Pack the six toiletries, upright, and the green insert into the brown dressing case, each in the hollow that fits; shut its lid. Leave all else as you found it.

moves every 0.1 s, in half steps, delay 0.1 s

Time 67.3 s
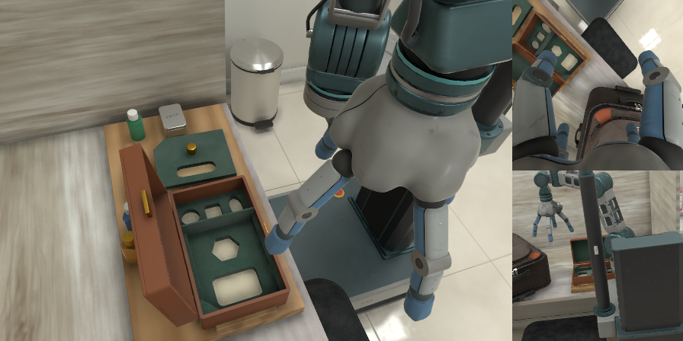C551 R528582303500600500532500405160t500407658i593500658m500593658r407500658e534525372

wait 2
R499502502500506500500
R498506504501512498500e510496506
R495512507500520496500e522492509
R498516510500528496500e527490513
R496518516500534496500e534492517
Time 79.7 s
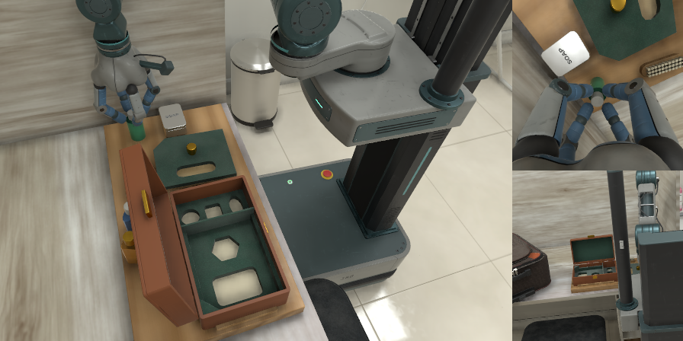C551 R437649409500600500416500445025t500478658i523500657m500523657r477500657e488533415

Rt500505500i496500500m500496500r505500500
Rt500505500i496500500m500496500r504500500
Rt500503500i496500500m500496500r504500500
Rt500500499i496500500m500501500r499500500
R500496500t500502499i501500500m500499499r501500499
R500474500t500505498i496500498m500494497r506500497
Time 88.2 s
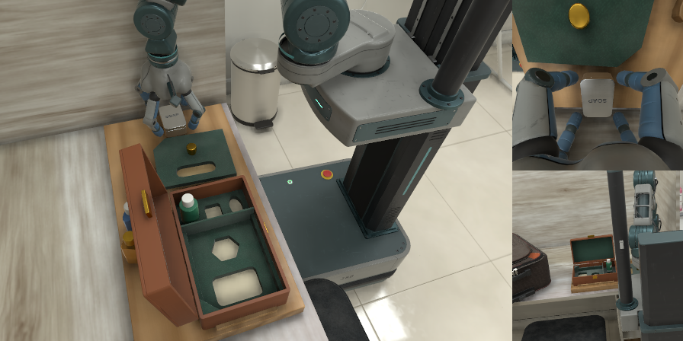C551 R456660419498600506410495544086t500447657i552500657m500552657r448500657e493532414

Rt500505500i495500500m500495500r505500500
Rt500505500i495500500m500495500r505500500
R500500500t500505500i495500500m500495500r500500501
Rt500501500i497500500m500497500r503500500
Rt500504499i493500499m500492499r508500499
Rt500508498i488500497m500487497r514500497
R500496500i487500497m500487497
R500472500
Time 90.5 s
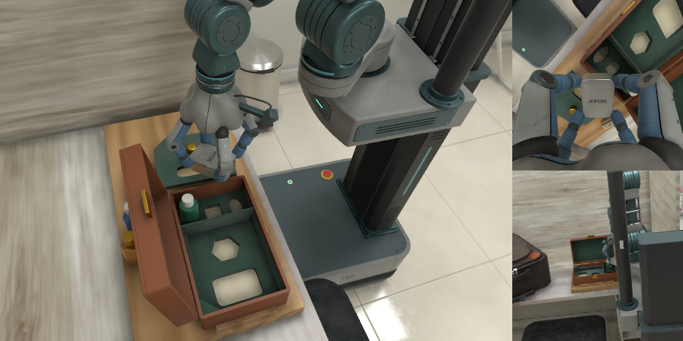C551 R486638365494600492409491460074t500454657i546500657m500547657r453500657e532523400

R535516400493456501500
R525524398493454501500
R517530397493454501500
R512532399492456503500
R511532401492456503500
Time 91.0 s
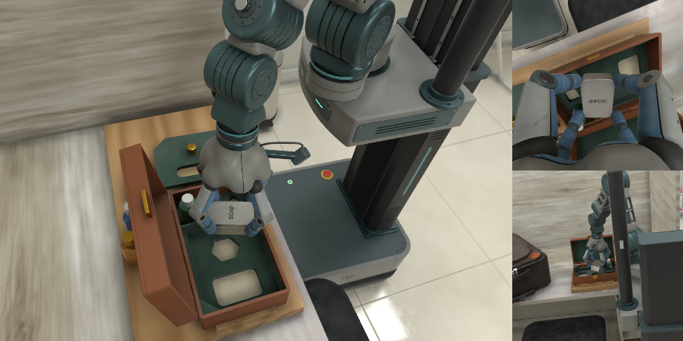C551 R494644337497599485434487426074t500454657i546500657m500547657r453500657e525527384

R509534406494460504500
R505536437495474502500
R502534468496486500500
R498520490
hold
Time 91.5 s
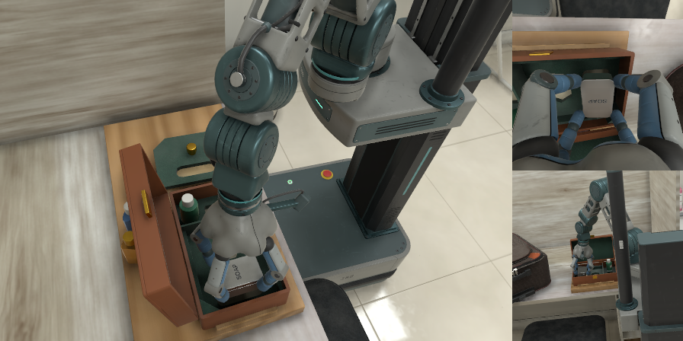C551 R496653320500598482455483412074t500454657i546500657m500547657r453500657e521534372

hold
hold
hold
R498504504
R500508504499502502500
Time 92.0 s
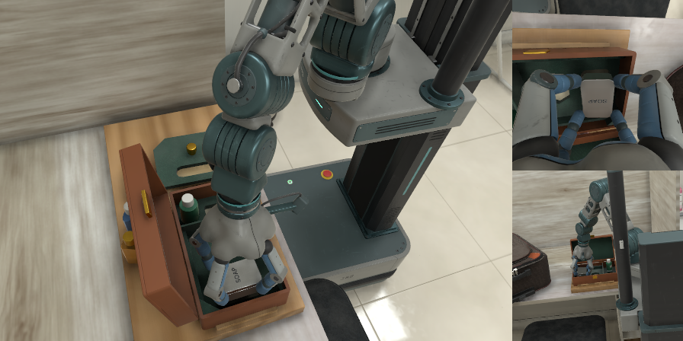C551 R496654320500598481455483412074t500454657i546500657m500547657r453500657e520534372

R500508504
R500508500500500500500
R500512500
R500514500
R499508502
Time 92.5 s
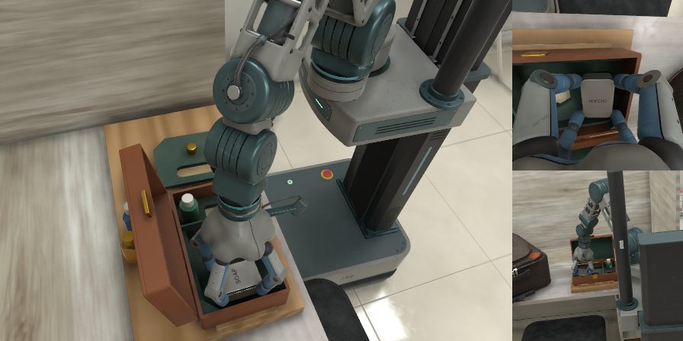C551 R496657320499598481454482413074t500454657i546500657m500547657r453500657e519536370

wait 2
Rt500505499i491500498m499491498r509500498
Rt500502500i497500500m500497500r503500500
R499500502t500499500i501500500m500501500r499500500
Rt500497500i503500500m500503500r497500500
Rt500495500i504500500m500504500r495500500
hold
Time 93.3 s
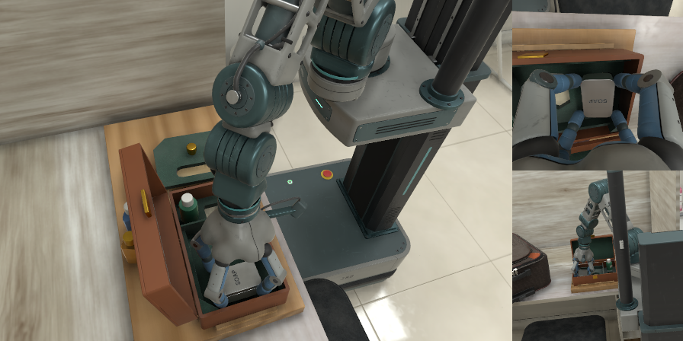C551 R496657321499598481454482413078t500452657i549500658m500550658r451500658e519536370

Rt500496500i502500500
Rt500497500
R500496500
R501478503t500497501
R500454504t500505501i494500500m500494500r506500500
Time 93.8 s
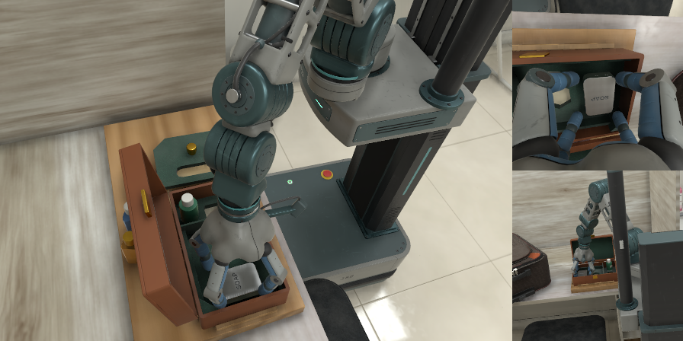C551 R496655321499598481454482413085t500447657i551500658m500552658r448500658e520535371

R500430504t500511501i488500500m500488500r512500500e532472537
R496420509t500512500i488500500m500487500r512500500
R486434538503502499500t500502499i497500499m500497499r503500499
R470458572505504498500t500506498i492500498m500492498r508500498
R459480593507506499500t500502499i498500499m500497499r503500499
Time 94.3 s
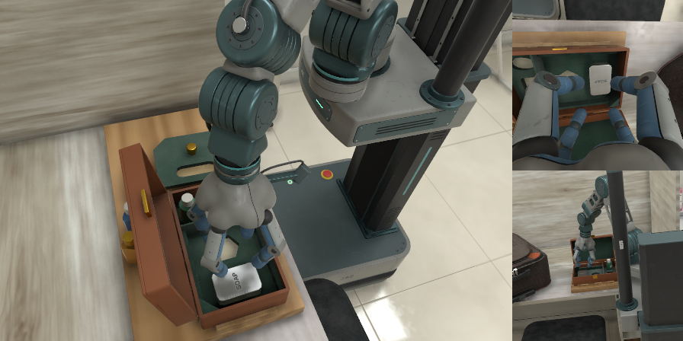C551 R493639329499598482453483413064t500458657i541500657m500541657r459500657e526527385

R458494600507506499500t500506500i493500499m500492499r507500499
R459500602507504499500t500506499i491500498m500490498r509500498
R458500601507504499500t500507498i489500497m500489497r511500497
R458500601507506499500t500499501i501500501m500501501r499500501
R458500601509506499500i507500503m500508503r494500503
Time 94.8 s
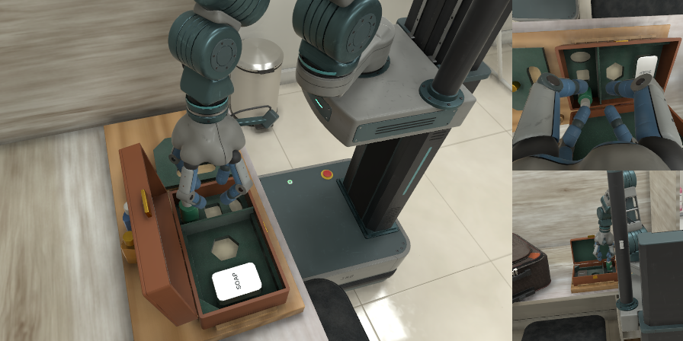C551 R483638353499599487449488415043t500466655i530500655m500529655r470500655e524525396

R458500601509506499500m500509503r493500503
R454502595507506499500i504500501m500505501r496500501
R437510578507506499500
R420518557509506499500
R406526522509506499500
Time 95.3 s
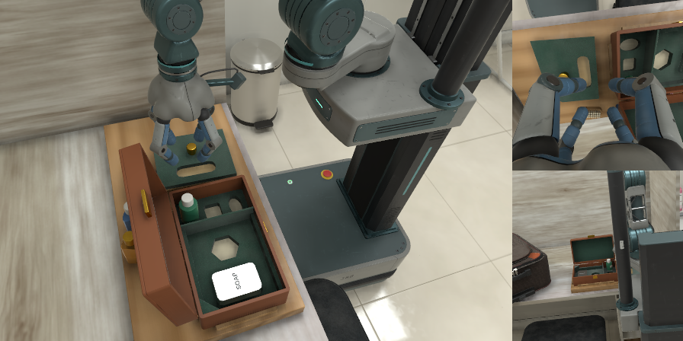C551 R466640379500600494444495417056t500462657i537500657m500537658r463500657e513525406

R402532491507506499500
R402534476506506500500
R408536472506506502500
R437536480504504502500
R469534487
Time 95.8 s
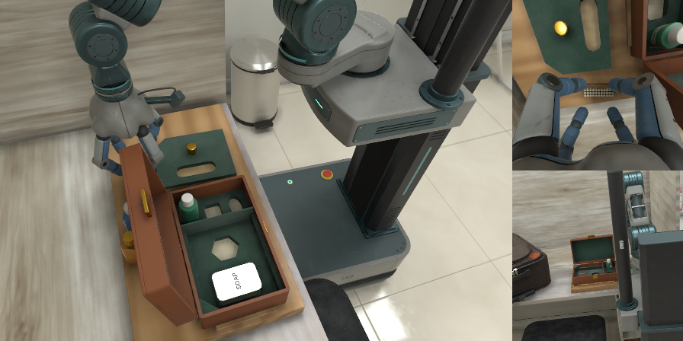C551 R443648376501600500440500420056t500462657i537500657m500537658r463500657e494534399

R490522494
hold
hold
hold
hold
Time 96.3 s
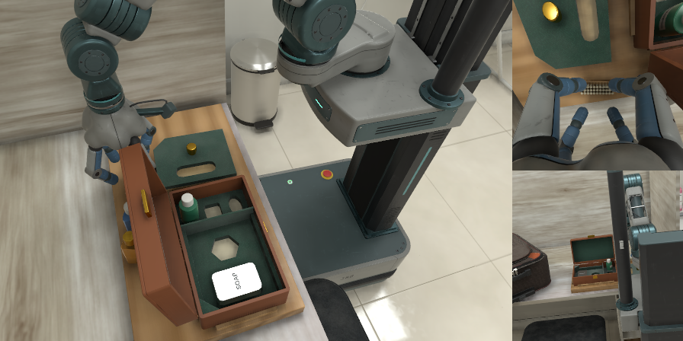C551 R441652375500600500440500420056t500462657i537500657m500537658r463500657e489537397

R502516501
R501534503
R499540502
R500532500t500501500i499500500m500499500r501500500
R500518500t500504499i494500499m500494499r506500499
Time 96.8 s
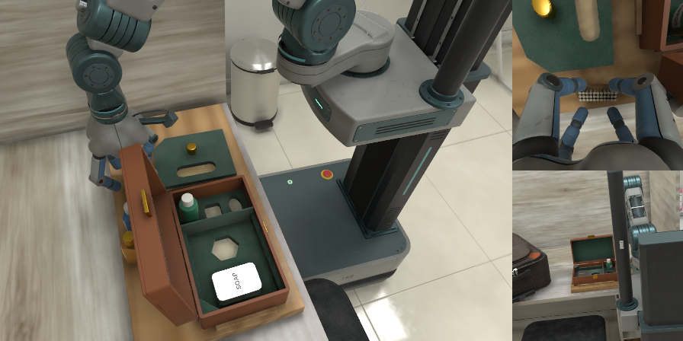C551 R441659375500600500440500420056t500463657i537500657m500537658r463500657e485541395

R500508500t500505500i496500500m500495500r505500500
R500502500t500505500i496500500m500495500r505500500
R500502500t500504500i496500500m500496500r504500500
Rt500504500i496500500m500495500r504500500
Rt500504500i496500500m500495500r504500500
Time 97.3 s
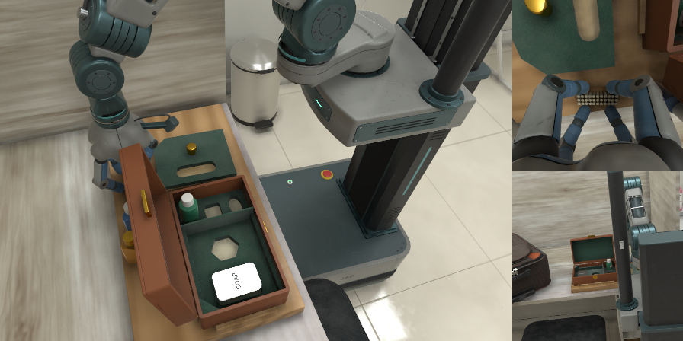C551 R441661375500600500440500420043t500469657i531500657m500531657r469500657e485541395

Rt500504500i496500500m500496500r504500500
Rt500504500i496500500m500496500r504500500
Rt500504500i496500500m500496500r504500500
Rt500504500i496500500m500496500r504500500
Rt500499500i496500500m500501500r504500500
Rt500502499i497500499m500496499r504500499
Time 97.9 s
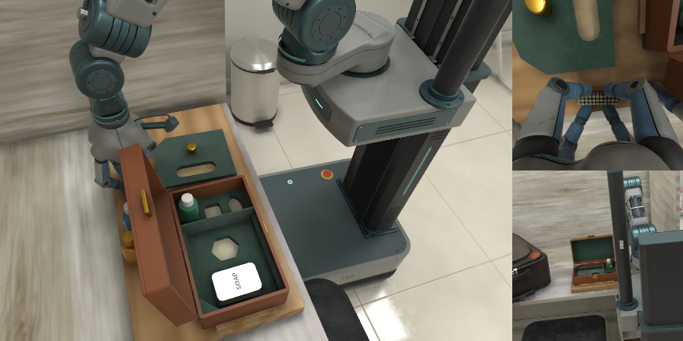C551 R441661375500600500440500420031t500475658i526500657m500525658r474500657e485541395

R500496500t500505497i493500496m500491496r508500496
R502476501500502500500t500508496i489500494m500487494r511500494
R506452502500506500500t500508497i489500495
R523442507500524500500r511500495
R541446511500544500500
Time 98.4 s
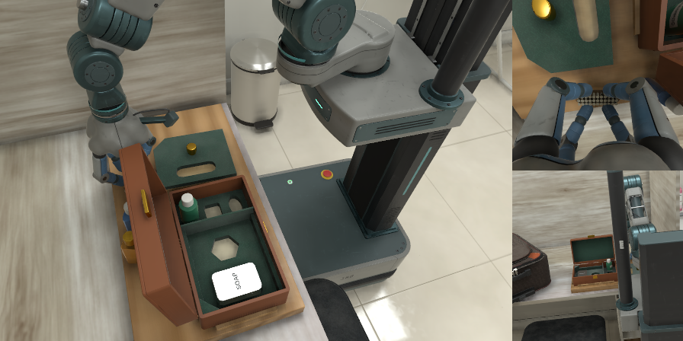C551 R442654375500600499437499422030t500475657i525500657m500524657r475500657e490536397

R555466514500556500500
R560488517501562498500
R560498517501566498500e548482494
R560500517501566498500e550484495
R562500517500564500500
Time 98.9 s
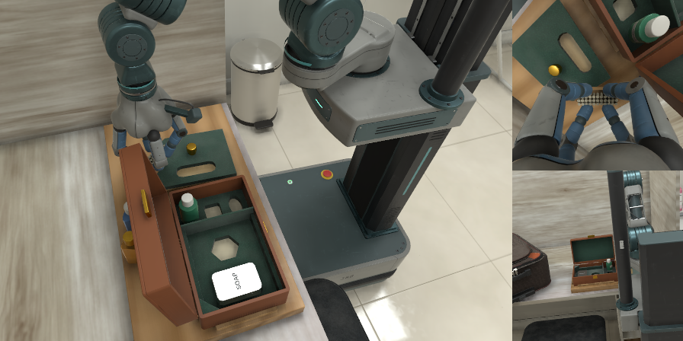C551 R457648379500600499405499467030t500475657i525500657m500524657r475500657e504529398

R560500518500564500500
R560500518501566498500
R558502516501566498500
R536514508501564498500
R511528500500558500500
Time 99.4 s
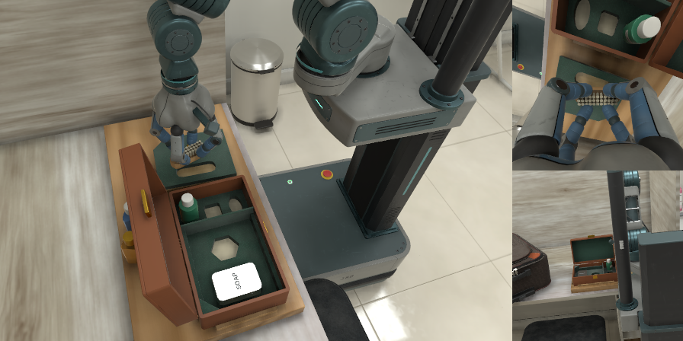C551 R473648384499600499404500527030t500475657i525500657m500524657r475500657e515526399

R497536497501538498500
R494534498501516498500
R496520498500504500500
hold
hold
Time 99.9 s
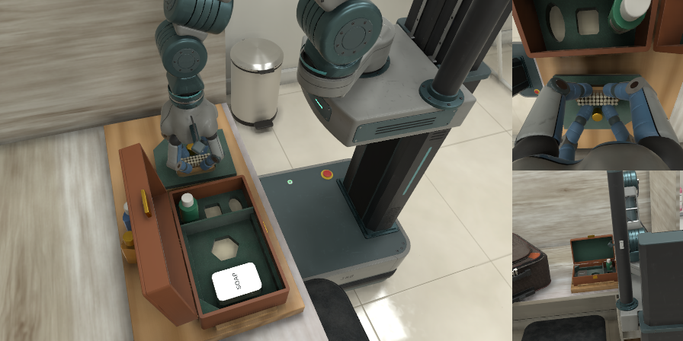C551 R472656383500600500413500550030t500475657i525500657m500524657r475500657e509529396

hold
R501506503
R503510503
R502510501
R500508500
